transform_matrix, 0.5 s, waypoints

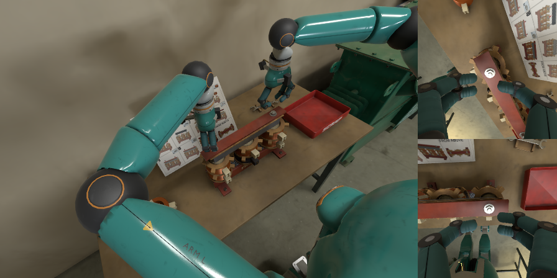R 511 -134 282, 1 -1 -100, 1 -100 1, 31, tips 0 -25 130, 12 23 130, -12 23 130. L 511 131 278, 0 2 -100, 86 -50 -1, 31, tips 0 25 129, 12 -24 130, -12 -24 130. Base. Camera 153 271 755, 60 -22 -77, -52 -84 -16
right matrix: 1.000 0.006 0.006 0.511 0.007 -1.000 -0.014 -0.134 0.006 0.015 -1.000 0.282; gripper: 0.031; thumb: 0.000 -0.025 0.130; index: 0.012 0.023 0.130; middle: -0.012 0.023 0.130
left matrix: 0.504 0.864 -0.004 0.511 0.864 -0.504 0.017 0.131 0.013 -0.012 -1.000 0.278; gripper: 0.031; thumb: 0.000 0.025 0.129; index: 0.012 -0.024 0.130; middle: -0.012 -0.024 0.130
base: 0.000 0.000 0.000

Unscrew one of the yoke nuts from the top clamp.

right matrix: 1.000 0.007 0.011 0.511 0.008 -1.000 -0.019 -0.138 0.011 0.019 -1.000 0.222; index: 0.012 0.024 0.130; middle: -0.012 0.024 0.130
left matrix: 0.505 0.863 -0.012 0.514 0.863 -0.504 0.018 0.123 0.009 -0.020 -1.000 0.220; thumb: 0.000 0.025 0.130; index: 0.012 -0.023 0.131; middle: -0.012 -0.023 0.131
